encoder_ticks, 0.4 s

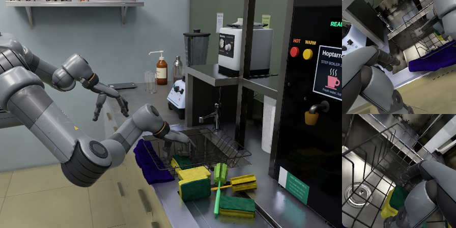R joints 26 45 -51 106 8 -69 72, 594 -165 0, 10 -1 -100, 98 -16 10, 64, tips 16 6 123, 27 86 124, 6 87 124, -13 41 66. L joints 44 42 -66 144 21 -108 89, 400 20 144, 0 0 -100, -100 0 0, 96, tips 17 13 122, 29 -106 123, 6 -107 125, -18 -107 121. Torso joints 532. Camera 89 -1052 519, 44 84 -32, 88 -47 0
2344,2554,1465,3252,2134,1262,2871,64,16,6,123,27,86,124,6,87,124,-13,41,66,2550,2523,1292,3683,2285,814,3063,96,17,13,122,29,-106,123,6,-107,125,-18,-107,121,532

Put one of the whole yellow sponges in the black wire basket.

2355,2569,1489,3293,2165,1222,2853,80,16,-4,123,28,97,124,6,97,124,-13,41,65,2550,2523,1292,3683,2285,814,3063,96,17,13,122,29,-106,123,6,-107,125,-18,-107,121,532
